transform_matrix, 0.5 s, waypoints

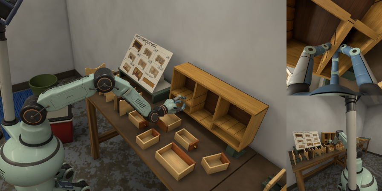R 689 -415 135, 97 -22 6, 7 1 -100, 6, tips 0 -16 147, 5 6 144, -5 7 144. Base. Camera -344 -969 943, 62 54 -57, 68 -73 6
matrix: -0.215 0.068 0.974 0.689 -0.976 0.014 -0.216 -0.415 -0.029 -0.998 0.064 0.135; gripper: 0.006; thumb: 0.000 -0.016 0.147; index: 0.005 0.006 0.144; middle: -0.005 0.007 0.144
base: 0.000 0.000 0.000

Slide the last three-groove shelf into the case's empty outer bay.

matrix: -0.216 0.071 0.974 0.692 -0.976 0.014 -0.217 -0.416 -0.029 -0.997 0.066 0.135; gripper: 0.001; thumb: 0.000 -0.017 0.147; index: 0.006 0.006 0.144; middle: -0.006 0.007 0.144
